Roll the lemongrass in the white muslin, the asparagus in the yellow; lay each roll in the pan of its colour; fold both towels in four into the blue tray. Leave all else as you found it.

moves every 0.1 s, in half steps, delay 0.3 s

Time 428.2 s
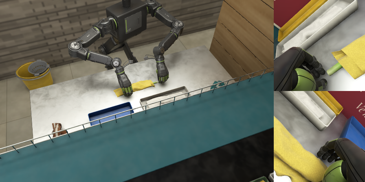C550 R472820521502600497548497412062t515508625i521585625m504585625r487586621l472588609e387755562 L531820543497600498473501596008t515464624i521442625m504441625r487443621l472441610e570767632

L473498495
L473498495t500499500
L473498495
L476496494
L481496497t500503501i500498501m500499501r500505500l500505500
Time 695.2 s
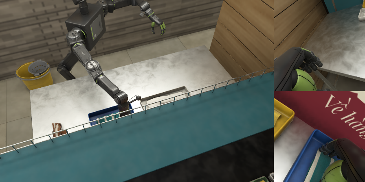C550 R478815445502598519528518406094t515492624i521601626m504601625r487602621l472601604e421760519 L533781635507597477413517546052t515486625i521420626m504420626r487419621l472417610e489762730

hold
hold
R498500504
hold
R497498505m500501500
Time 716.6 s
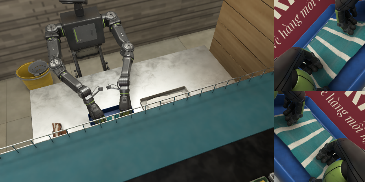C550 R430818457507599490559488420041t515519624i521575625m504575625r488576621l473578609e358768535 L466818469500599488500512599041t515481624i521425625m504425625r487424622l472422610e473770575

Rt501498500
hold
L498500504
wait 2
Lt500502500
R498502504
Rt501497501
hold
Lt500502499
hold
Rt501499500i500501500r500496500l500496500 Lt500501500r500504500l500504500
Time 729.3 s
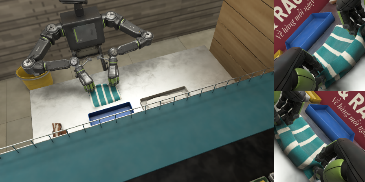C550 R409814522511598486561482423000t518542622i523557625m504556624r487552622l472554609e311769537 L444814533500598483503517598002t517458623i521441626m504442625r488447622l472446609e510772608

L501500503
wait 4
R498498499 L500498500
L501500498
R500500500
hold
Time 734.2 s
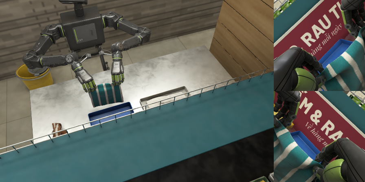C550 R420775488521594473559466427000t518543622i523557625m504556624r487552622l472554609e320753533 L455775499499594466502534594001t517458623i521441626m504442625r488447622l472447609e505756597

R484526548 L484526548504500500500
R484526548505500503500 L484526548504500500500
R486530544506500505500 L486530544507500499500
R488532541506500505500 L486534540509500500500
R488536536506500505500 L489538535509500500500
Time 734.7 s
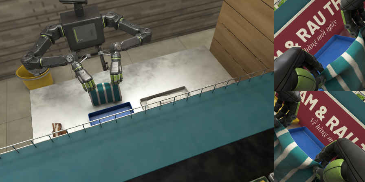C550 R417782497520594474559467426000t518543622i523557625m504556624r487552622l472554609e316756534 L452782508499595468502532595001t517458623i521441626m504442625r488447622l472447609e507759601

R488536532506500505500 L488536532507500499500
R489534530504500505500 L489534530507500499500
R491534529504500502500 L490532528
R491532529504500502500 L491532527504500500500
R491532527 L490534528
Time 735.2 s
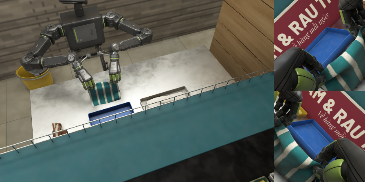C550 R414792507516597480560474425000t518543622i523557625m504556624r487552622l472554609e314759535 L449792519500597474502526597001t517458623i521441626m504442625r488447622l472447609e509763603

R491532527503500504500 L491532527503500499500
R490534528 L491534529504500500500
R491534529504500502500 L491534529
R491532527504500502500 L491532527503500499500
R491532527 L491532527503500499500
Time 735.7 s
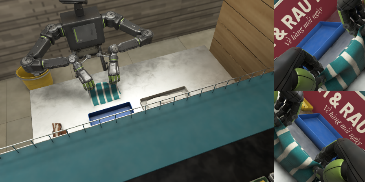C550 R411801514514597482561478424000t518542622i523557625m504556624r487552622l472554609e312763536 L446801526500597478502522597001t517458623i521441626m504442625r488447622l472447609e510767606

R491532527501500503500 L491532527504500500500
R491530527503500504500 L491530527
R492526523 L492526523503500499500
R493522519502500501500 L495522518503500499500
R494516515502500501500 L494516515
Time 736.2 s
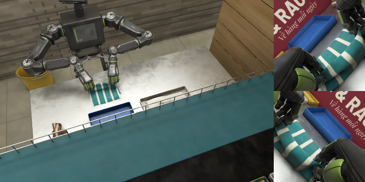C550 R409811521512598484561480423000t518542622i523557625m504556624r487552622l472554609e311768537 L444811533500598481502519598001t517458623i521441626m504442625r488447622l472447609e510772608

L497508510
R498502504
hold
hold
R500496500 L501496498
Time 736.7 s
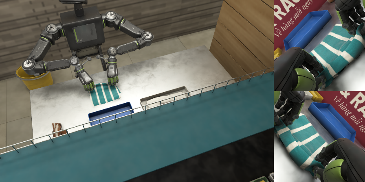C550 R407816525511598486561482423000t518542622i523557625m504556624r487552622l472554609e311771538 L442816537500598483502517598001t517458623i521441626m504442625r488447622l472447609e510774609

R503486490 L503486490
R507474479498500499500 L507474479497500501500
R510462467497500496500 L512462468
R515450458497500496500 L515452458496500500500
R517442450496500498500 L517442450
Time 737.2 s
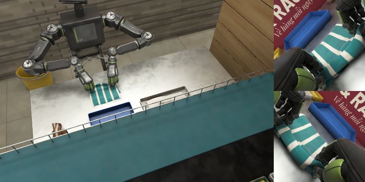C550 R408816525511598486561483423000t518542622i523557625m504556624r487552622l472554609e311771538 L443815536500599483502517598001t517458623i521441626m504442625r488447622l472447609e510774609

R517438446495500497500 L519440447496500500500
R518436444496500495500 L520436445493500501500
R518436444496500495500 L518434444493500501500
R519434447493498496500 L519434447491500500500
R518434448492500494500 L518434448489500499500
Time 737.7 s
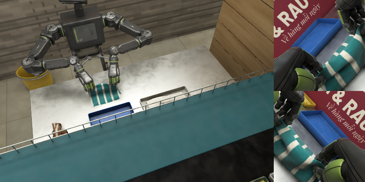C550 R412801511513598483561478424000t518543622i523557625m504556624r487552622l472554609e314762536 L448801523500598479502521598001t517458623i521441626m504442625r488447622l472447609e509766604

R518430448490500493500 L517432450488500501500
R515432449489500492500 L517430450487500500500
R515430449489500492500 L519430451487500500500
R516432452489500492500 L519430451486500502500
R517434450489500490500 L517434450486500502500
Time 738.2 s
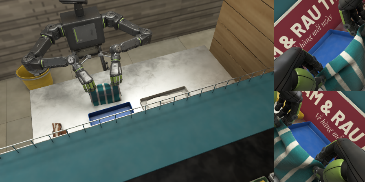C550 R417785497518596478560472425000t518543622i523557625m504556624r487552622l472554609e317757534 L452785509499596472502528596001t517458623i521441626m504442625r488447622l472447609e507760600

R518438448489500490500 L518440448485500499500
R519454442489500492500 L520454445485500499500
R521470439487500491500 L523470440486500502500
R522484437488500489500 L522484437486500502500
R520496440489500490500 L520494440485500499500
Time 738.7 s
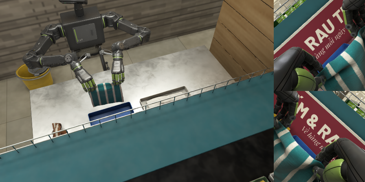C550 R422768483525592469558460429000t518543622i523557625m504556624r487552622l472554609e322751533 L457768494499592460502540592001t517458623i521441626m504442625r488447622l472447609e503754595

R515510449490502493500 L517512450487498500500
R512524464490502493500 L514526464488498501500
R506538485494500495500 L506538485491500500500
R498542508 L498542508
R488530532498500499500 L490530533
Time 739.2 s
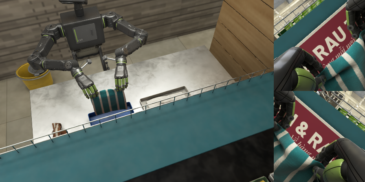C550 R428765466532586460554449433000t518543622i523557625m504556624r487552622l472554609e330752532 L463765477499586449502551586001t517458623i521441626m504442625r488447622l472447609e498755589

R482518552 L482516552
R478508559 L480508560
R477508560 L479510561
R480512560500500500500 L481512558500500500500
R481516558 L480516555
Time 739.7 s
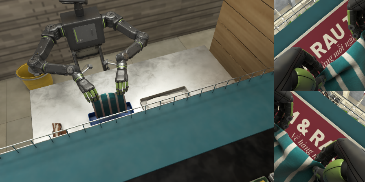C550 R427773469534584458553446435000t518543622i523557625m504556624r487552622l472554609e326759532 L462773480499584446502554584001t517457623i521441626m504442625r488447622l472447609e501762593

R481524553 L481524553
R483530550502500501500 L483530550
R484534548 L484534548503500499500
R484536548504500502500 L484536548504500500500
R484534548504500505500 L482534547504500500500
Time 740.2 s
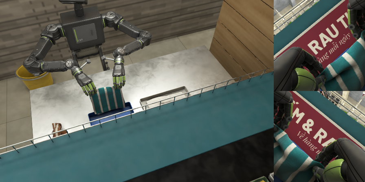C550 R421778484534584457552445435000t518543622i523557625m504556624r487552622l472554609e317764535 L457778496499584446502554584001t517457623i521441626m504442625r488447622l472447609e507766601

R483532550504500505500 L481532549507500499500
R485528551506500505500 L482528552509500500500
R483530550508500506500 L483530550511500501500
R486536544511500508500 L485536542513500500500
R489542535512500511500 L487542534516500499500
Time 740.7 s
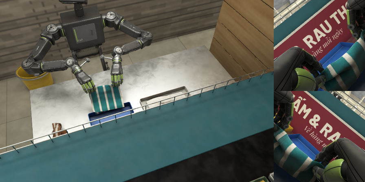C550 R417788497532586460554448433000t518543622i523557625m504556624r487552622l472554609e312769537 L452788508499586449502551586001t517457623i521441626m504442625r488447622l472447609e509771606

R491546531514500512500 L488546532519500499500
R491550531514498512500 L489550530519500499500
R491548529514498512500 L490548528518500500500
R491548529514500512500 L489548530518500500500
R491548529514500512500 L489550530518500500500
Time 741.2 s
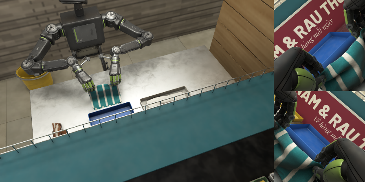C550 R413799508525592469557460428000t518543622i523557625m504556624r487552622l472554609e310771538 L449799519499592461502539592001t517458623i521441626m504442625r488447622l472447609e510774609

R491548531514500512500 L489548530518500500500
R488536532511500508500 L489534530514500498500
R487522534508500506500 L487522534512502499500
R489510530506500505500 L488510532507500499500
R492502525 L492504525504500500500
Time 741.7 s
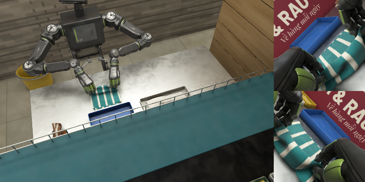C550 R411813516515597481561476425000t518543622i523557625m504556624r487552622l472554609e311774539 L446813528499597476502524597001t517458623i521441626m504442625r488447622l472447609e509777609

R495500513502500501500 L495500513503500499500
hold
R499498502
hold
Ri497483493
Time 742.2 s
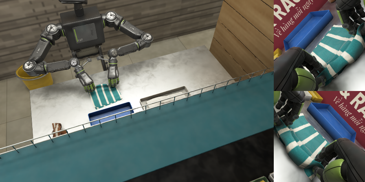C550 R408816523511598486562482423000t518543622i523557625m504556624r487552622l472554609e311775539 L443816534500598483502517598001t517458623i521441626m504442625r488447622l472447609e509778609

Rt500516493i498489496m500496499r500503500l500502500 Lt500483492i499513495m501505497r500498500l500497501
Rt499500499i499498498m500502500r500508500l500506500 Lt499499499i500504498m500499499r500493500l500492501
Rt498489502i500505500m500506501r500511500l500507500 Lt498510501i500497499m500495500r500492499l499491500
Rt498488502i499506500m500507500l500506500 Lt498512502i500496500m500495501r500492500l500492500
Rt498489502m500505501l500506500 Lt498511502i500495501
Rt500496501 Lt499505501i500498500m500499500
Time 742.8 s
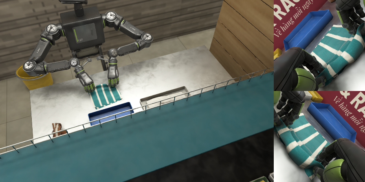C550 R408816523511598487562482423000t517542622i522558625m504557625r487555622l473556609e311775539 L443816534500598483502517598003t517458623i521441625m504441625r488445622l472443610e509778609

Rm501500500 Lt500501500
Rt500495500i500505500m500505500r500506500l500507500 Lt500504500i500495500m500495500r500494500l500494500
Lt500505500m500494500l500493500
Lr500495500
Li500498500
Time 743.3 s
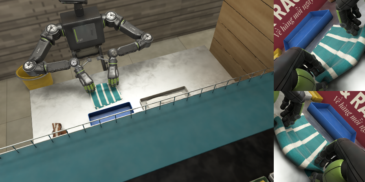C550 R408816523511598486562482423019t515530625i521563625m504564625r487563622l473565609e311775539 L443816534500599483502517598019t515470625i521437625m504437625r488437622l472435610e509778609

hold
hold
hold
R498488504t500498500i500502500m500502500r500502500l500501500 L498488504t500501500i500499500m500499500r500499500l500499500
R500478504t500496500i500504500m500504500r500504500l500504500 L499476506t500504500i500497500m500496500r500497500l500497500
R502464501501502503500 L501462503m500497500r500497500
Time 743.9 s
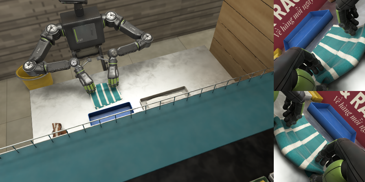C550 R408816523511598486562482423028t515525624i521568625m504569626r487569622l473571609e311775539 L443816534500599483502517598029t515475625i521431625m504431625r488430622l472428610e509778609

R504454497t500497500i500503500m500503500r500503500l500503500 L502454496502500501500t500503500i500497500m500497500r500497500l500497500
R507452486503500504500 L506452488504500500500t500502500
R511456479505500503500t501497500i500502500m500502500r500502499l500502500 L511456479507500499500t500502500i500498500m500498500r500498500l500498500
R514456473505500503500 L514456473506500501500
R512458472504500505500i500502500l500502500 L514458473506500501500t500502500i500498500m500498500r500498500l500498500
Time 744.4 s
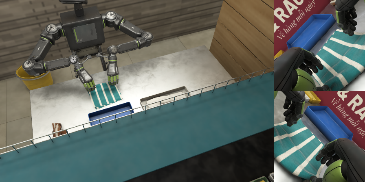C550 R409807521509599488562484423037t514521624i521573625m504573626r487574622l473576609e313770537 L444807533500599484502516599037t515479624i521427625m504427625r487427622l472425610e509773607

R509464478503500504500t500499500m500501500r500501500 L511464479504500500500
R506476488 L506476488503500499500
R503488495502500501500 L503488495
L500494500
hold
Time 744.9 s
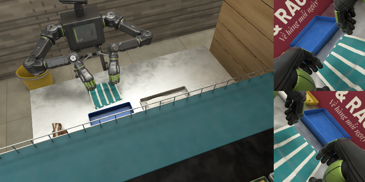C550 R412798515507599491562489422042t515519624i521575625m504575626r487575621l473578609e317765535 L447798528499599489502511599042t515481624i521425625m504425625r487424622l472422610e509767604

hold
R504502493t500501500m500499500l500499500 L503502495t500499500i500501500m500501500r500501500l500501500
R507508481502500501500r500498500l500498500 L506508485503500499500t501498500r500502500l500502500
R511514470504500502500t500506499i500498500m500498499 L508514475504500500500t501494499i500503500m500501500
R514516460503500504500t500503500i500496500m500497500r500497500l500497500 L510516467504500500500t500498500i500503500m500503500r500503500l501502500
R516518452504500505500t500508499m500497500 L512518464507500499500t500493499i500504500r500502500
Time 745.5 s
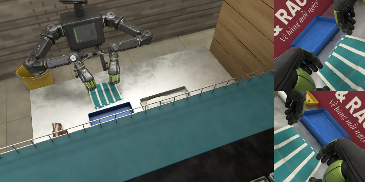C550 R412798514506599492562490422042t515519624i521575625m504575626r487575621l473578609e318764535 L448798527499599489502511599042t515481624i521425625m504425625r487424622l472422610e508766603

R517518450504500505500t500501500i500497500m500497500r500497500l500497500 L513518462507500499500t500499500m500503500r500503500l500503500
R518520448505500503500t500506499i500496499 L514518460505500498500t500493499i500504499
R519520451504500502500t500499501i500498500m500498500r500498500l500498500 L515520458504500500500t500500501i500501500m500503500r500502500l500503500
R516524456504500502500t500504500i500498500 L514524460504500500500t500496500i500503500m500502500
R512528464t500498501r500499500l500498500 L511530465504500500500t500503501i500499501m501500500r500501500
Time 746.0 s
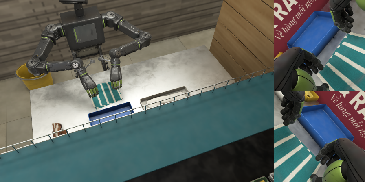C550 R416803503503600496562495422031t515526624i521571625m504571625r487572621l473574609e323765533 L451803517500600495502505600031t515475624i521430625m504428625r487428622l473426610e505767599

R508532475501500503500t500504499m500498500 L508532475503500499500t500502500i500500501m500501500r500501500
R507532483t500498500m500499500 L506534485i500499500
R505530491 L502532492
R501526494r500499500 L503528495i500501499l500501500
R499522497 L501520498i500501500
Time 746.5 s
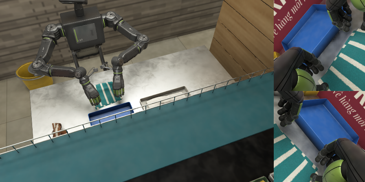C550 R421811491500600500562500422025t515528624i521568625m504568625r487569621l473571609e332768533 L454811507500600500502500600029t515475624i521431626m504431625r488431622l473429610e500770594

R500516500 L501514498
L500508500
hold
hold
R499498502
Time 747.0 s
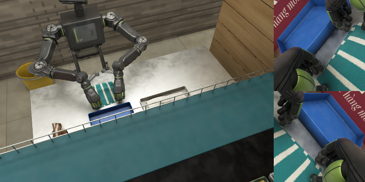C550 R421818490500600500562500422028t515526624i521568625m504568625r487569621l473571609e332770533 L455818505500600500502500600028t515475624i521432625m504432625r488431622l472429610e499772594

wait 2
L499498502
R499502502 L499502502
R499504502 L499504502
R499504502 L499504502
R499504502 L499504502
R499506502 L499504502
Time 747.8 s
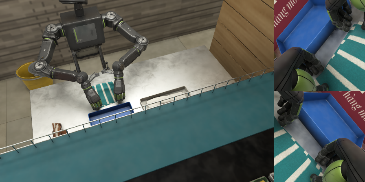C550 R421818489500600500562500422028t515526624i521568625m504568625r487568621l473571609e332771533 L455818505500600500502500600028t515475624i521432626m504432625r488431622l472429610e499773594

R501504503 L499504502
R499504502 L499504502t500499500
R499506502 L499504502
L499506502
Rt500500501
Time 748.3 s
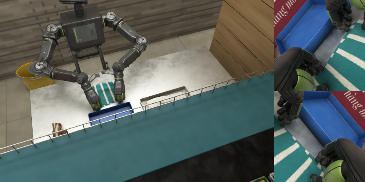C550 R421820489500600499562500422028t515526624i521568625m504568625r487568621l473571609e333771533 L455820505500600500502500600028t515475624i521432625m504432625r488431622l472429610e499773594

hold
Li500499500
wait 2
Lt501499501
R497506501502500501500
L499506502503500499500
R499506502502500501500t501499500 L499506502
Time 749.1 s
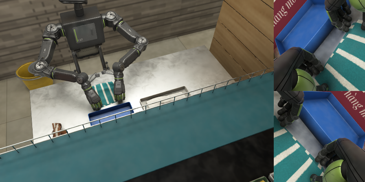C550 R421820489500600500563500422028t515526625i521568625m504568625r487568621l473571609e333771533 L455820505500600500502500600028t514475624i521432625m504432625r488431622l472429610e499774594

hold
L501504503t502499499
Rt501499500
hold
Lt501500500
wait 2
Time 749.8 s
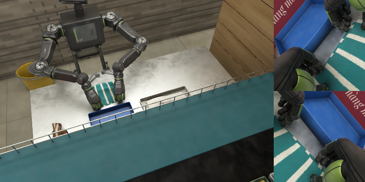C550 R421820489499600501563501422028t514526624i521568625m504568625r487568621l473571609e333771533 L455820505500600501502499600027t515474624i521432625m504432625r488431622l472429610e499773593

L499504502t501501500
R497506501502500501500t502499500
R497506501504500505500 L499506502
R499508502504500505500
R499506502504500502500t501500500i500501500r500495500l500495500 L501508503t500501501
Rt500505499i500499500m500499500
R499508502t501510498i500496499m500498499
Rt501512497i500495499m500497499
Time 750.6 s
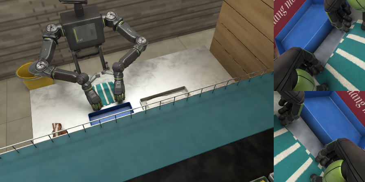C550 R421820489497600503563504422028t515525624i521568625m504568625r487568621l473571609e335771533 L455820505500600500502500600028t515474624i521432625m504432625r488431622l472429610e499773593

Rl500499500
Rt500502500m500499501r500499500
Rt499498501i500501501l500498500
Rt499496502r500498500
Rt499496502l500498500
